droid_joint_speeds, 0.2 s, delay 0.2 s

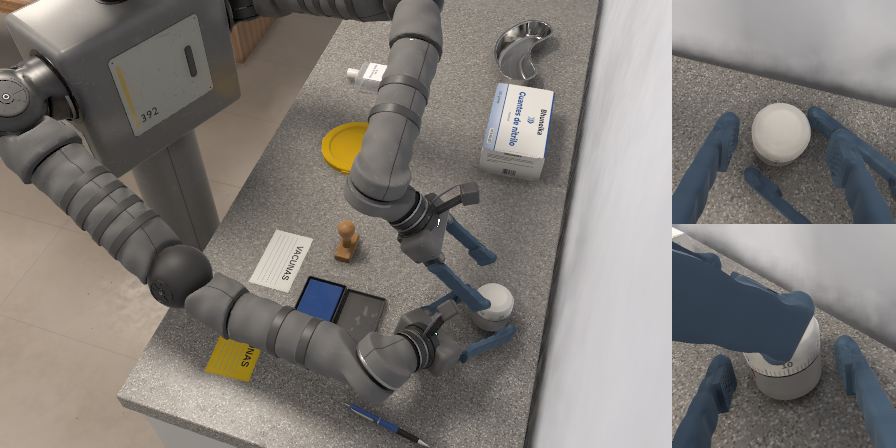R joints 58 -3 -26 37 -117 78 -99, 723 111 28, 15 92 -37, 99 -17 0, 84. L joints 104 16 -114 86 -146 94 77, 702 117 101, 60 32 -73, 47 -88 0, 74. Camera 953 -442 940, -46 45 -77, 73 68 -4

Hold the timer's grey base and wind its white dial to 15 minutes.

[0.01, -0.01, 0.00, -0.04, 0.01, -0.01, -0.02, 0.60, -0.09, 0.00, 0.00, -0.13, -0.02, -0.10, -0.02, 0.40]
